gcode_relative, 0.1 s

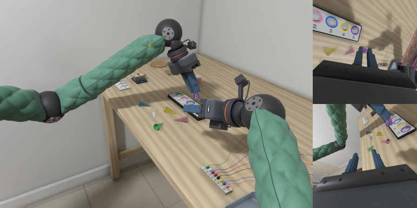R 809 34 137, -6 93 -37, 90 -11 -42, 41. L 919 150 127, 26 -40 -88, -4 -91 40, 13. Camera 390 -386 482, 49 72 -49, 82 -57 0

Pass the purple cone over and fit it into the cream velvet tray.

T1 G91 G1 X-1.9 Y-4.3 Z0.1 A-0.4 B3.2 C2.1 S40.7
T2 G91 G1 X10.1 Y-0.3 Z-11.0 A3.8 B-0.6 C-0.5 S0.0
